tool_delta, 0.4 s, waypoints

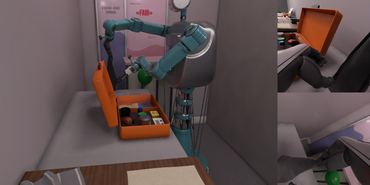R -207 202 1490, 21 97 12, -50 0 87, 0, tips 16 39 126, 21 51 126, 4 48 126. L -145 375 1440, -76 64 8, 10 0 99, 44, tips 15 -17 124, 21 -76 126, 4 -76 125. Base. Camera 1340, 0 31 95, 100 0 0

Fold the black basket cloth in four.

R500500500t501515495i499491497m500495497 L503497520503500498501t500500500i500500500m500500500
